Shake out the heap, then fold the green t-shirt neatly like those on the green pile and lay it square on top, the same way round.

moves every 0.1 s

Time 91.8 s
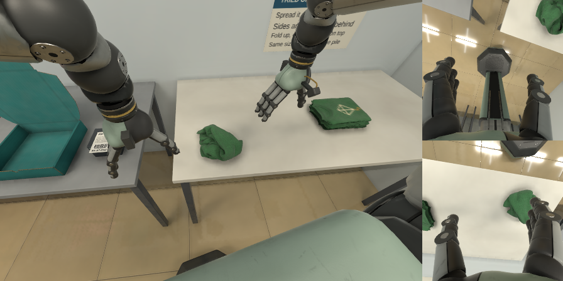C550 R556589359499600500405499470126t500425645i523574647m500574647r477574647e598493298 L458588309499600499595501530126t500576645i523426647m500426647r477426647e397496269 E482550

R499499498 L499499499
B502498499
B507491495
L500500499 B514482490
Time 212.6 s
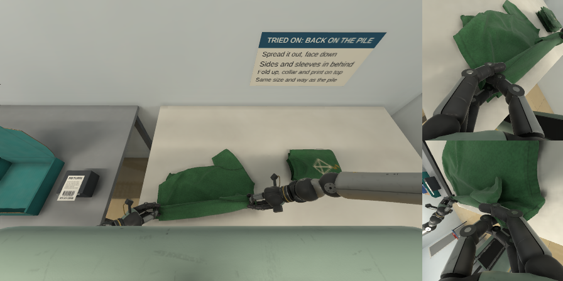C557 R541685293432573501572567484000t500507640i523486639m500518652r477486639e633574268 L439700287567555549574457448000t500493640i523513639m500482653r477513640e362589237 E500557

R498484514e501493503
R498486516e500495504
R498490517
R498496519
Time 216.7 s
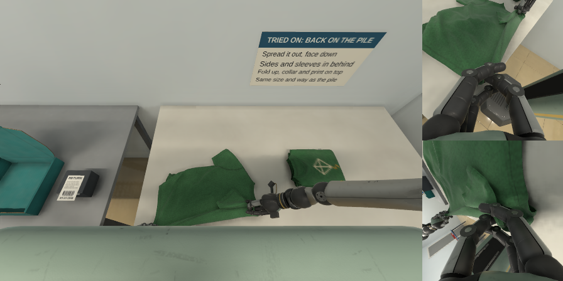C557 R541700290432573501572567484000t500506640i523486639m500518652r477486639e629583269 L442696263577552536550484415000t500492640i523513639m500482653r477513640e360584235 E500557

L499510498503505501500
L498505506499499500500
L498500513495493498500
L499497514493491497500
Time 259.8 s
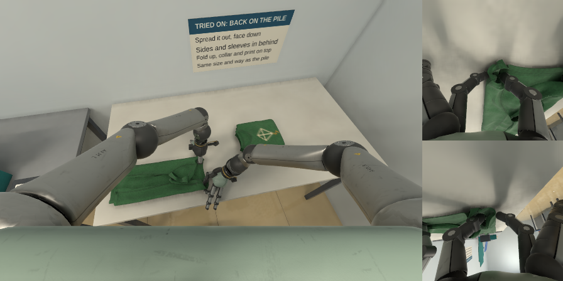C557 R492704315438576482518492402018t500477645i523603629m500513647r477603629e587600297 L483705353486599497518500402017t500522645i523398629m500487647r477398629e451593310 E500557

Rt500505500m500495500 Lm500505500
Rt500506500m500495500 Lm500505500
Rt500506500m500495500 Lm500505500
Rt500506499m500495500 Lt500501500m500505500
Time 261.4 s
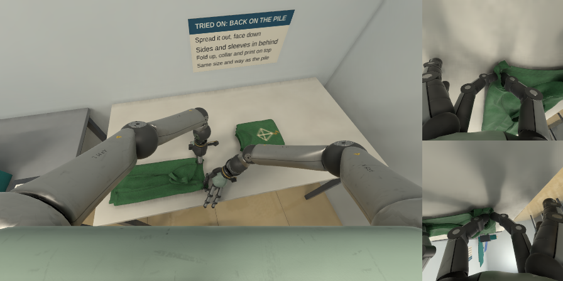C557 R492705314438576482518492402000t500485645i523589639m500502646r477589639e586600297 L483706353486599497518500402000t500521644i523411639m500504643r477412639e451593309 E500557

Ri500493504r500495503 Li500507504r500506503
Ri500493504r500494503 Li500507504r500506503
Ri500493504r500494503 Li500506503r500505503
Ri500493503r500495502 Li500506503
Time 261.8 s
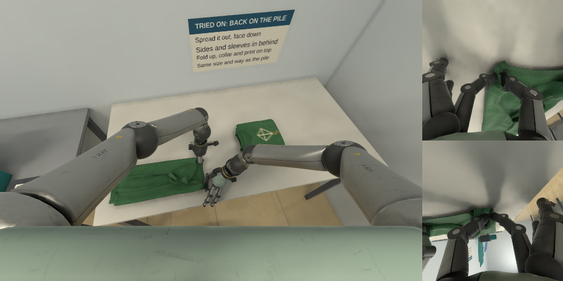C557 R492705314438576482518492402000t500485645i523582643m500502646r477583643e586600297 L483706353486599497518500402000t500521644i523418643m500504643r477418643e451593309 E500557

Rr500495502 Li500505503r500503502
Ri500497502r500495502 Lr500504502
hold
hold
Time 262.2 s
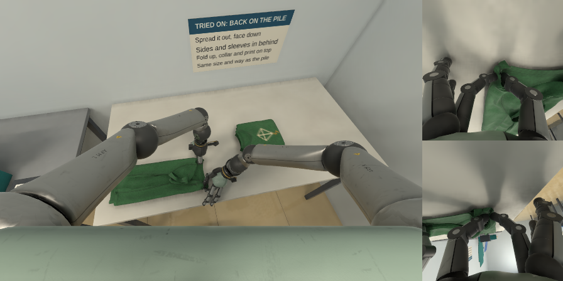C557 R492705314438576482518492402000t500485645i523579645m500502646r477579644e586600297 L483706353486599497518500402000t500521644i523422645m500504643r477421644e451593309 E500557

hold
hold
hold
hold
Ri500500499
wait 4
Ri500500501
hold
R500501498
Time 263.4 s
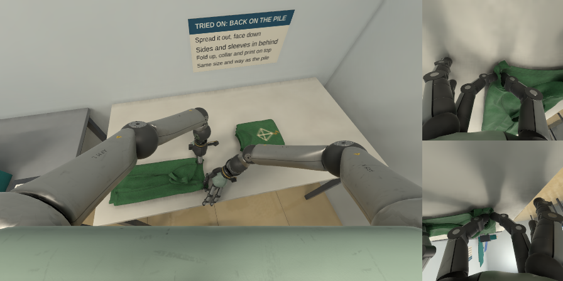C557 R492705314438576482518492402000t500485645i523579645m500502646r477578645e586600297 L483706353486599497518500402000t500521644i523422645m500504643r477422645e451593309 E500557

Ri500499500
hold
hold
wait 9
R499495498500500498500 L498494499501500497500
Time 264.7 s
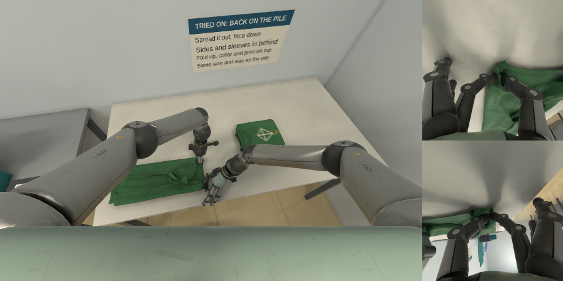C557 R491705314438577482518492402000t500485645i523578645m500502646r477578645e586600297 L483705353487599497518500402000t500521644i523422645m500504643r477422645e451593309 E500557

R499489497500499495500 L498488499502499494500
R497480498501499493500t500528485m500463472 L496480500503499491500
R496475498502499491500t500526486m500465474 L496475499503499488500
R496475498503499489500t500527486m500464473 L495474498503498487500
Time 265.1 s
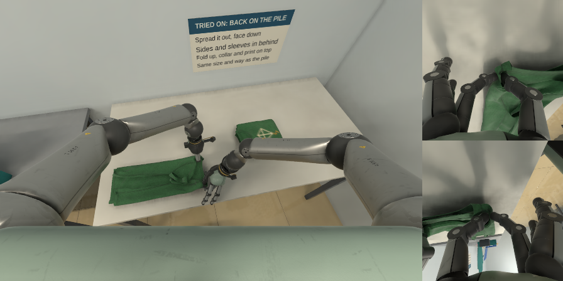C557 R491696313448584483518492402000t500485645i523578645m500502647r477578645e587595300 L482697353501600501520501402000t500521644i523422645m500504643r477422645e432591311 E500557

R496479497503498489500 L496477498503498487500
R496480498503498489500t500528485m500463471 L495479499503499487500
R496481498503498489500 L495481499503499487500
R495483498503498489500t500529484m500462470 L495483499503498487500
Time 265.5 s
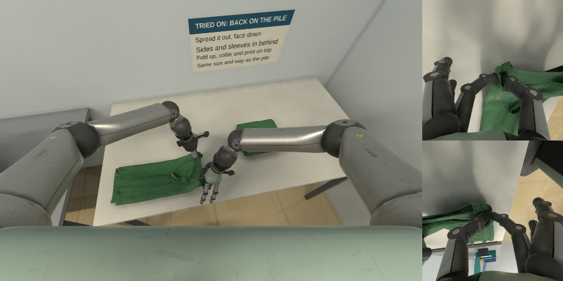C557 R490688313462592486520493402000t500485645i523578645m500502647r477578645e583589306 L481688353520598506522501402000t500521644i523422645m500504643r477422645e413590307 E500557

R495484498504498489500m500461469 L494483499503498487500
R494485497504498489500t500530484 L493484498503499487500e469497486
R494486497503498488500 L493486498503499487500e471497485
R493487497503498488500 L493487498503498487500
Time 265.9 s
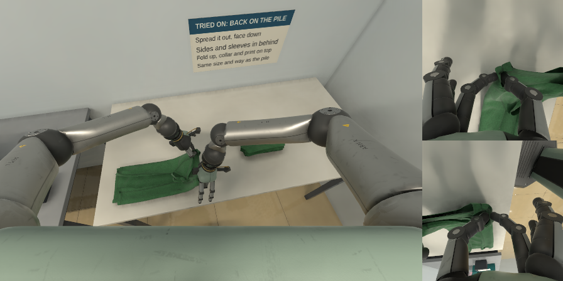C557 R487682312479597490521495402000t500485645i523578645m500502647r477578645e572584312 L478682353538592510525500403000t500521644i523422645m500504643r477422645e398589301 E500557

R493489497504499489500 L492489498503498488500
R495492498503499491500 L494493498503499490500
R497495498502499493500 L496495499503499492500
R499497499
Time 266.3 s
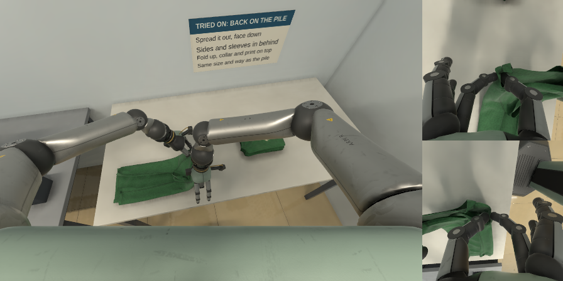C557 R486679312491599493522496403000t500485645i523578645m500502647r477578645e561581315 L476679353549586514527501404000t500521644i523422645m500503643r477422645e390589294 E500557

L501498499
hold
hold
hold
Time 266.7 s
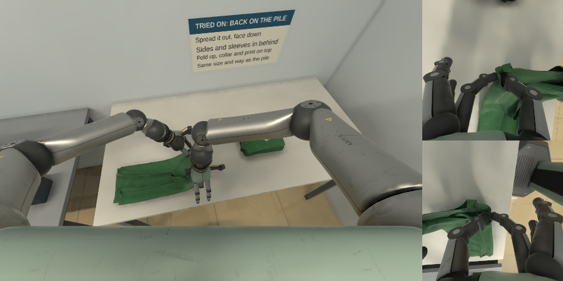C557 R485679312491599493522496403000t500485645i523578645m500502647r477578645e560581315 L476679352550586514527501404000t500521644i523422645m500503643r477422645e389589293 E500557

hold
hold
hold
Rm500460468 L502500499
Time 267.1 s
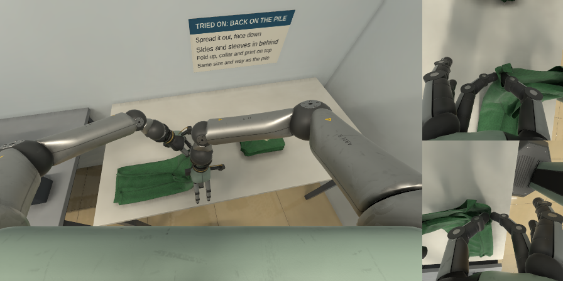C557 R485679312491599493522496403000t500485645i523578645m500502647r477578645e560581315 L476679352550586514527501404000t500521644i523422645m500503643r477422645e389590293 E500557

L503500499
L502499499
hold
hold
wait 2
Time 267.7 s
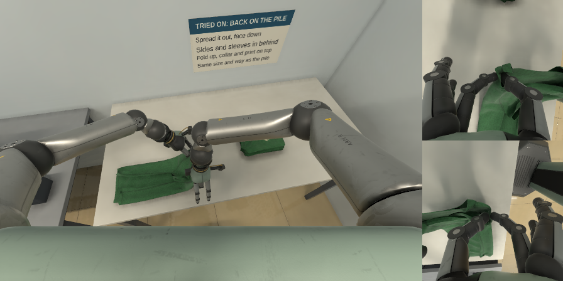C557 R485679312491599493522496403000t500485645i523578645m500502647r477578645e560581315 L476679352550586514527501404000t500521644i523422645m500503643r477422645e389590294 E500557

R500499499501499498500 L500499500501500497500
R499498498502499495500 L499498500501500495500
R498497497503498492500e471488504 L497498500502499492500
R497497496504497489500e462480505 L496497501504498490500
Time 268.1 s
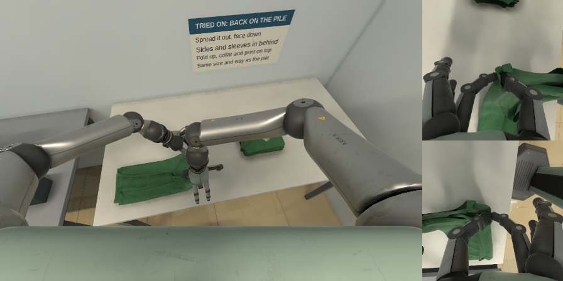C557 R485679311498600496524496403000t500485645i523578645m500502647r477578645e553579315 L475679353555582516527500404000t500521644i523422645m500503643r477422645e387590291 E500557

R497496496505497488500e458480502 L495497500504498489500
R497496496504498489500e461482499 L496496501504499489500
R498497497503498491500e467487497 L497498501503499491500
R500498498502499493500 L499498500502499493500
